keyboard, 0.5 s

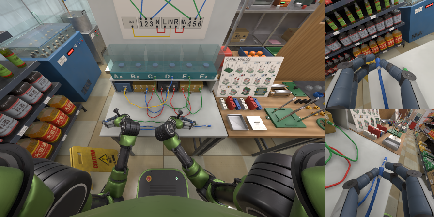R 175 603 322, 88 41 26, 42 -37 -83, 8, tips 0 -9 145, 12 20 147, -12 11 145. L -345 602 327, -92 34 16, 30 38 87, 7, tips 0 8 145, 12 -19 146, -12 -13 146. Base. Head 0 55. Camera 1503, 0 82 57, 100 0 0

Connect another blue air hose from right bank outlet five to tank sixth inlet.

R> r6 w3 q2 x8 L> d8 r7 w4 e3 x7
